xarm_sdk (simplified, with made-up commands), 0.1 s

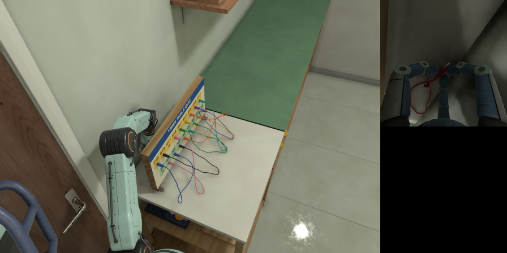R 249 -535 31, 6 0 -100, 100 -5 6, 13, tips 0 -18 132, 13 8 132, -9 5 132. Base. Camera -401 170 1198, 34 -59 -73, -89 -45 -6
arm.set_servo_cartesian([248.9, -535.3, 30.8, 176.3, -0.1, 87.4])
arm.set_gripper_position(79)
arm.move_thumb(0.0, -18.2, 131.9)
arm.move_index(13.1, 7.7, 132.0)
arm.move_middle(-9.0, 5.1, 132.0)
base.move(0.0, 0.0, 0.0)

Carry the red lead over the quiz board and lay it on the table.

arm.set_servo_cartesian([248.9, -535.3, 58.8, 176.3, -0.2, 87.3])
arm.set_gripper_position(1)
arm.move_thumb(0.0, -13.2, 129.4)
arm.move_index(8.1, 3.3, 128.7)
arm.move_middle(-4.7, 0.6, 128.5)
base.move(-0.2, 0.0, 0.0)
